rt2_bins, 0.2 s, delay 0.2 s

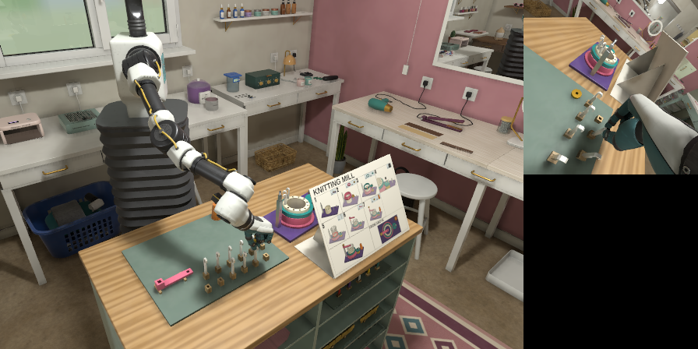R 357 -639 897, 0 0 -100, 87 50 0, 0, tips 15 38 124, 17 54 126, 7 44 68, -9 40 60, -21 39 54. Base. Camera 224 -1509 1672, 14 85 -51, 99 -15 2

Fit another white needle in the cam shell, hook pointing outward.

0 135 136 151 128 127 116 255 128 128 128 128 128 128 128 128 127 128 128 128 128 129 127 128 128 128
